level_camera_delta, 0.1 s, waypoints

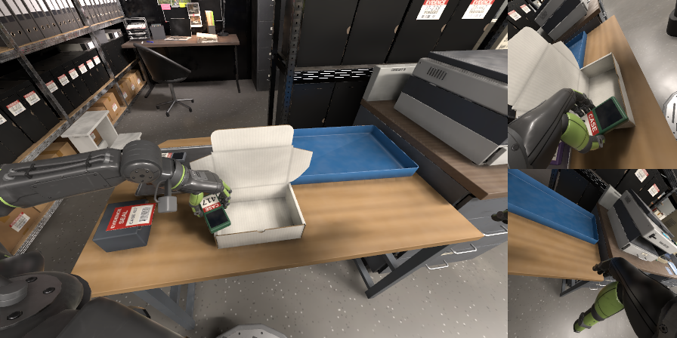R 467 327 156, 0 100 0, 34 0 94, 96, tips 15 -12 123, 21 106 124, 4 106 125, -13 107 122, -28 104 102. L -112 434 309, -1 100 -1, -88 -1 -48, 51, tips 15 -14 125, 21 -79 126, 4 -80 126, -12 -80 122, -28 -76 109. Base. Head 20 43. Camera 549, 0 68 73, 100 0 0

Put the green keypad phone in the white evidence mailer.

R500500500500500500500 L600500520501525499485t500482497i500511499m500505499r500503500l500500500 B500500499 E496500
